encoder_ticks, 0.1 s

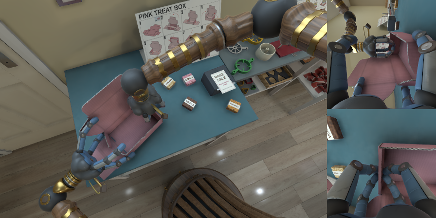R joints 33 71 -109 97 65 -82 22, 631 -114 54, 1 -14 -99, 66 74 -10, 14, tips 0 -20 173, 15 2 170, 2 14 170, -18 -3 172. L joints 34 12 -25 74 97 -96 -50, 616 85 119, 6 -100 4, -71 -7 -70, 195, tips 0 116 176, 100 0 180, 0 -100 179, -114 -2 176. Torso joints 461. Base. Camera 388 53 763, 26 -28 -93, -71 -71 2
2419,2853,813,3147,2784,1114,2301,14,0,-20,173,15,2,170,2,14,170,-18,-3,172,2433,2180,1759,2893,3150,952,1484,195,0,116,176,100,0,180,0,-100,179,-114,-2,176,461,0,0,2048

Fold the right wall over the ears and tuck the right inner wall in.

2489,2835,833,3174,2808,1179,2244,17,0,-22,173,17,3,170,3,15,170,-19,-4,172,2432,2177,1760,2893,3154,958,1478,194,0,113,177,100,0,180,0,-100,179,-112,0,177,461,0,0,2048
